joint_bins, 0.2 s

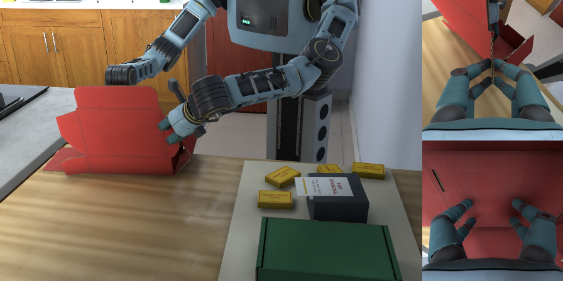R joints 45 11 -40 67 36 -87 -98, 582 -100 21, 15 12 -98, -63 78 0, 64, tips 19 -40 131, 19 40 131, -19 40 131, -19 -40 131. L joints 65 24 -51 46 105 -91 11, 579 112 159, -17 -76 -63, -99 12 12, 0, tips 19 6 131, 19 -7 131, -19 -6 131, -19 7 130. Torso joints 757. Base. Camera 1214 876 616, -63 -64 -44, -70 72 -3

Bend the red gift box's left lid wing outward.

128 128 128 128 128 128 128 160 127 129 127 128 128 128 128 128 128 128 128 128 144 107 125 81 124 114 97 0 128 128 128 128 128 128 128 128 128 128 128 128 128 128 128 128
